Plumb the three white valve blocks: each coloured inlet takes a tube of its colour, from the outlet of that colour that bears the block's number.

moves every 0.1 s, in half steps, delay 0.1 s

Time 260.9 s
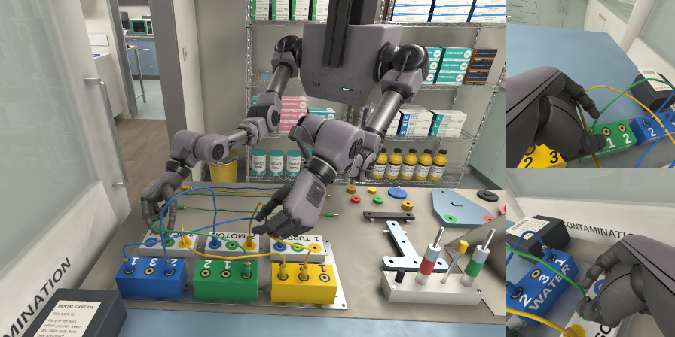C529 R452613386527570434404514476005t515532624i522561625m505543575r489540566l473538560e514580487 L509589360430570514507488599011t515472624i522435625m505456574r489460566l473463559e581597438

Rt500505500i500496500
Ri500496500
Rt500505500i500495500
Rt500499500i500495500
Ri500495500
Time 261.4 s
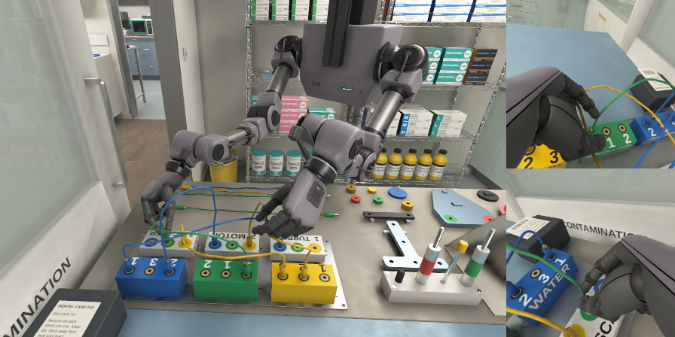C529 R452614386527570434404515476000t515537625i521555626m505543575r489540566l473538560e514580487 L509589360430570514507488599011t515472624i522435625m505456574r489460566l473463559e581597438

Ri500495500
Ri500494499
Ri500496499
Rt501513496i499489495m500500498r500500498l500500499
Rt502521493i499483492m500500497r500500497l500500497
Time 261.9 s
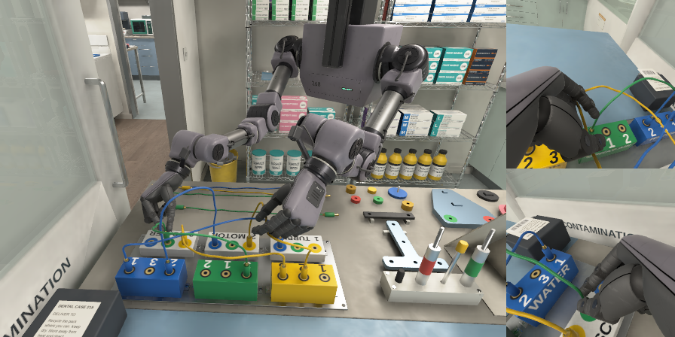C529 R452613386527570434404514476000t515534625i521550625m505543575r489540566l473538560e514580487 L509589360430570514507488599011t515472624i522435625m505456574r489460566l473463559e581597438

Rt501519494i499487494m500500497
Rt501513497i500493497m500500497r500500497
R501504502t501511497m500500497r500500497l500500498
R500506500m500500497r500501498l500501498
R500508500t501512497i499490496
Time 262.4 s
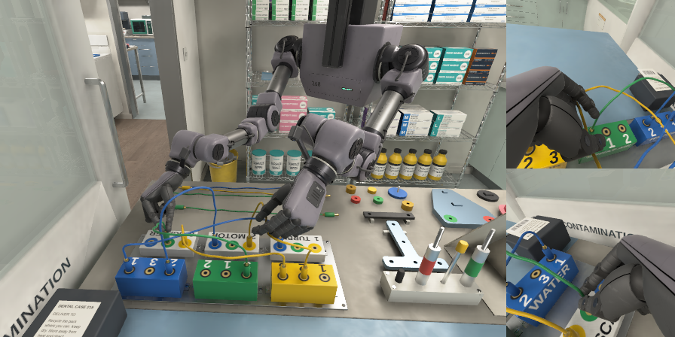C529 R452613386527570434404514476000t515537625i521550625m505544570r489540562l473538556e514580487 L509589360430570514507488599011t515472624i522435625m505456574r489460566l473463559e581597438

R502514501t501513496i499489495
R505518505t502514496i499488495
R506524507t502515495i499486494
R508528506t502516495i499485494
R508534508t502517494i499484493r500500499
